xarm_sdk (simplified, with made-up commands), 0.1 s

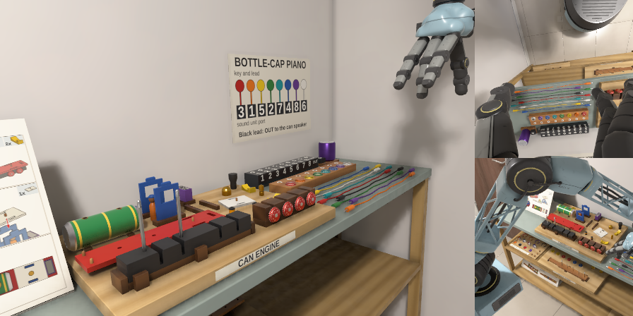R 554 -419 277, 0 0 -100, 6 100 0, 152, tips 0 -89 176, 30 125 157, 0 86 179, -30 125 157. Camera 229 402 280, 80 -57 -19, -59 -81 -6
arm.set_servo_cartesian([553.8, -418.7, 277.1, 179.9, 0.1, 176.3])
arm.set_gripper_position(846)
arm.move_thumb(0.0, -88.7, 176.4)
arm.move_index(30.3, 124.5, 156.9)
arm.move_middle(0.0, 86.2, 178.6)
arm.move_ring(-30.3, 124.5, 156.9)

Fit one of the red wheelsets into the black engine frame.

arm.set_servo_cartesian([574.1, -383.2, 261.9, 179.7, 0.7, 167.3])
arm.set_gripper_position(746)
arm.move_thumb(0.0, -78.7, 175.4)
arm.move_index(30.3, 124.3, 157.2)
arm.move_middle(0.0, 76.2, 177.6)
arm.move_ring(-30.3, 124.3, 157.2)
